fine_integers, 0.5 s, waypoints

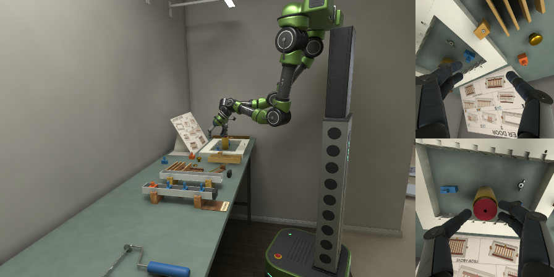R 645 -78 122, 1 0 -100, -49 87 -1, 46, tips 0 -32 145, 12 31 147, -12 31 146. L 591 132 156, 37 -20 -91, 46 89 0, 77, tips 0 48 145, 12 -47 147, -12 -47 146. Base. Camera -271 1482 507, 55 -80 -23, -83 -56 -4
64513,-7824,12205,-8016,30298,-89,4636,0,-3220,14508,1152,3148,14656,-1151,3104,14640,59089,13247,15581,6346,26388,-1470,7745,0,4763,14548,1152,-4700,14660,-1151,-4684,14645,0,0,0

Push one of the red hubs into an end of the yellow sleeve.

64455,-7688,13032,-8051,30367,1,3684,0,-2479,14508,1152,2304,14656,-1151,2257,14640,59094,13247,15574,6346,26389,-1472,7769,0,4788,14547,1151,-4703,14610,-1152,-4695,14624,-7,-8,-2
